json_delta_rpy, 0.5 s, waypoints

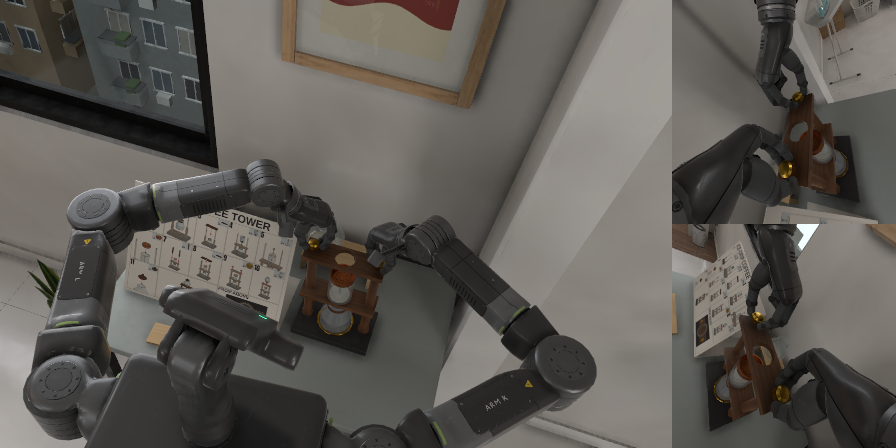R 497 -186 1047, 0 -1 -100, 78 63 -1, 19, tips 15 29 124, 24 63 126, 6 63 126, -10 41 59, -21 40 54. L 512 -37 1048, 0 0 -100, -46 89 0, 20, tips 16 -29 124, 24 -64 125, 7 -64 126, -10 -40 61, -21 -39 55. Base. Camera -253 -151 2037, 64 6 -76, 20 -98 9

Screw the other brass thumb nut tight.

{"right": {"position": {"x": -0.2, "y": 0.5, "z": 1.1}, "rotation": {"roll": 0.6, "pitch": -0.2, "yaw": -48.6}, "grip": 0.12, "thumb": {"thumb_x": 0.6, "thumb_y": 2.1, "thumb_z": -0.5}, "index": {"index_x": 0.0, "index_y": -0.9, "index_z": -0.4}, "middle": {"middle_x": 0.0, "middle_y": -0.9, "middle_z": -0.5}, "ring": {"ring_x": -0.1, "ring_y": 0.7, "ring_z": -1.7}, "little": {"little_x": 0.2, "little_y": 0.0, "little_z": -1.7}}, "left": {"position": {"x": 0.1, "y": -0.8, "z": 0.5}, "rotation": {"roll": -0.4, "pitch": 0.2, "yaw": -48.5}, "grip": 0.13, "thumb": {"thumb_x": -0.2, "thumb_y": -2.6, "thumb_z": -0.3}, "index": {"index_x": -0.1, "index_y": 0.7, "index_z": -0.2}, "middle": {"middle_x": 0.0, "middle_y": 1.3, "middle_z": -0.6}, "ring": {"ring_x": -0.1, "ring_y": 0.0, "ring_z": -1.7}, "little": {"little_x": 0.0, "little_y": 0.0, "little_z": -1.7}}, "base": {"forward": -0.2, "left": -0.1, "turn_left": 0.0}}
